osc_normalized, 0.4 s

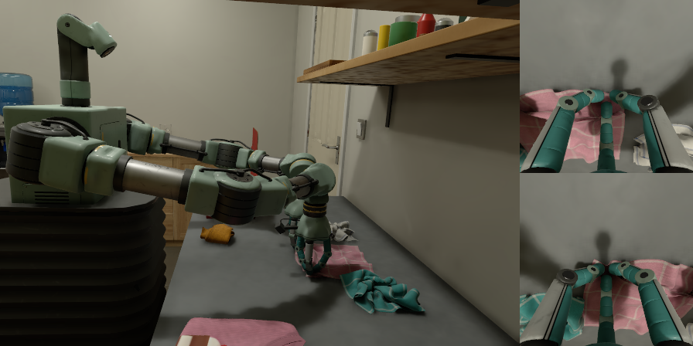R 617 -46 16, 1 0 -100, 42 91 1, 9, tips 0 -12 147, 11 6 147, -11 6 147. L 614 119 15, -1 0 -100, -42 91 0, 10, tips 0 14 147, 11 -6 147, -11 -6 147. Base. Camera 386 -899 443, 10 98 -20, 100 -9 4

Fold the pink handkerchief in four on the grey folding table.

[0.000, 0.001, -0.006, 0.000, 0.000, 0.000, 1.00, 0.000, 0.050, 0.001, -0.034, -0.021, 0.002, 0.029, -0.019, 0.001, -0.002, -0.004, -0.004, 0.000, 0.000, 0.000, 1.00, 0.000, -0.042, 0.001, -0.020, 0.013, -0.002, 0.034, 0.020, -0.002, 0.000, 0.000, 0.000]
